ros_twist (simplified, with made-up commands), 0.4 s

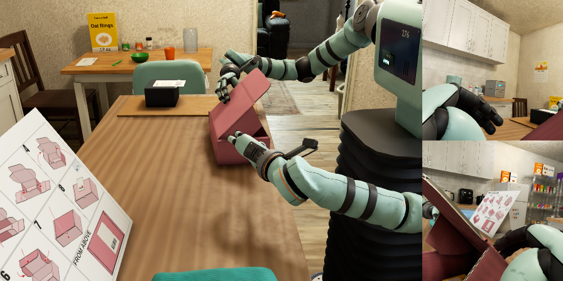R 479 -163 978, -27 71 -65, 72 60 36, 62, tips 13 3 104, 18 77 105, 3 78 104. L 489 143 981, -4 -92 -38, -84 24 -48, 21, tips 12 -22 105, 18 -57 105, 4 -56 105. Base. Camera 608 932 1363, -5 -90 -42, -100 6 -2

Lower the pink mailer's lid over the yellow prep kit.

right_twist: {linear: {x: 0.003, y: -0.028, z: 0.009}, angular: {x: -0.29, y: -0.01, z: 0.26}}
right_gripper: {position: 0.069}
right_thumb: {thumb_x: -0.001, thumb_y: -0.011, thumb_z: 0.001}
right_index: {index_x: 0.001, index_y: 0.011, index_z: 0.001}
right_middle: {middle_x: 0.000, middle_y: -0.001, middle_z: 0.003}
left_twist: {linear: {x: 0.000, y: 0.000, z: 0.000}, angular: {x: 0.00, y: 0.00, z: 0.00}}
left_gripper: {position: 0.021}
left_thumb: {thumb_x: 0.000, thumb_y: 0.000, thumb_z: 0.000}
left_index: {index_x: 0.000, index_y: 0.000, index_z: 0.000}
left_middle: {middle_x: 0.000, middle_y: 0.000, middle_z: 0.000}
cmd_vel: {linear: {x: 0.000, y: 0.000}, angular: {z: 0.000}}
